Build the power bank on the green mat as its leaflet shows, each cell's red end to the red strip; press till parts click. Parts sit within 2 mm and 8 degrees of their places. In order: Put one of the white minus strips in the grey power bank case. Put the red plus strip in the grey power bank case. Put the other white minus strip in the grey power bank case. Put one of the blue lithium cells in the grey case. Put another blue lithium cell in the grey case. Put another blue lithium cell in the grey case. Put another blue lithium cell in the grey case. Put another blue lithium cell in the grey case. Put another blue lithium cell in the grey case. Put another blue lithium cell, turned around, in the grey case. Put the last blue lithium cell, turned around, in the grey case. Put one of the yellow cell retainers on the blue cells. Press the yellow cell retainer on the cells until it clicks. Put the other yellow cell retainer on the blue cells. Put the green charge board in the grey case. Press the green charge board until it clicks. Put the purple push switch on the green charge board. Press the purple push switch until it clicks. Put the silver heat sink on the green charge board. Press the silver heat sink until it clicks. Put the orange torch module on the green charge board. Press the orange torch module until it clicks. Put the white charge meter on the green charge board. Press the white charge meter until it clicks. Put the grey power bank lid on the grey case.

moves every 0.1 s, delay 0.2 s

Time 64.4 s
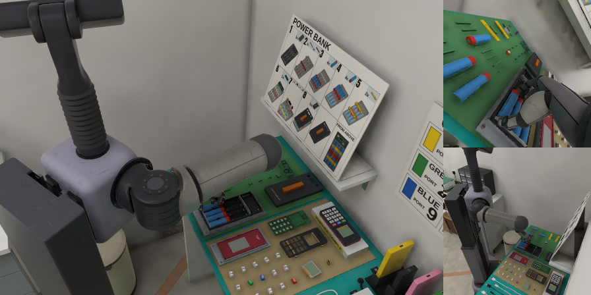C542 R492753462500600500592500540041t512503604i512575605m505538553r492536547e525664427

hold
R499500500t501517500i501484500
Rt501508500i501492500
R499499500t500499500i500501500
Rt500498500i500501500
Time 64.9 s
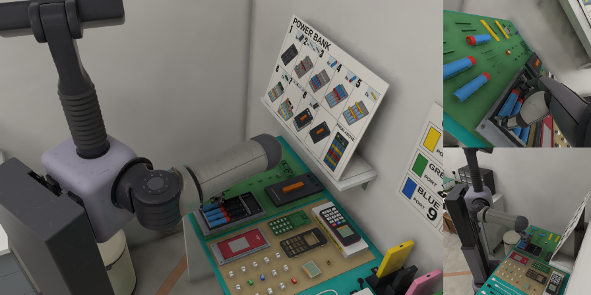C542 R492753461500600500592500540041t512502604i513575605m505538553r492536547e525664427

R499497500t500497500i500503500
R499489501t500497500i500503500
R499481505t500493500i500508500m500499503r500499502
R500483522m500500505r500499504
